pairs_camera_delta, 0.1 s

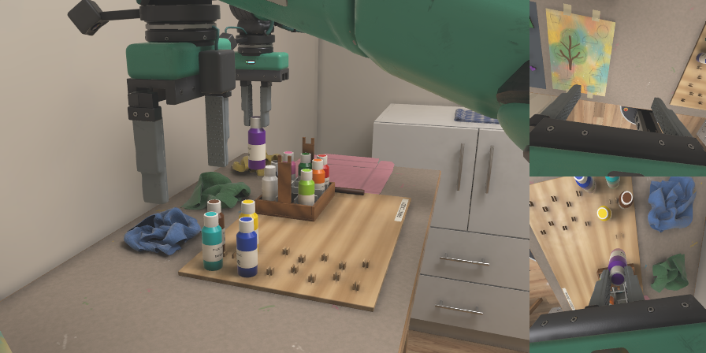R -15 -106 963, 1 95 30, -93 -10 35, 22. L -72 -6 501, 1 95 30, 37 -28 89, 110. Base. Camera 1242, -1 -95 -30

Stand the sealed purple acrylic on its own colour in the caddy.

R: position x=+26 y=-26 z=+34 rotation rx=+0.1 ry=+0.0 rz=-0.2 grip=-8 | L: position x=+0 y=+0 z=+0 rotation rx=+0.0 ry=+0.0 rz=+0.1 | base forward=+0 left=+0 turn_left=+0.0
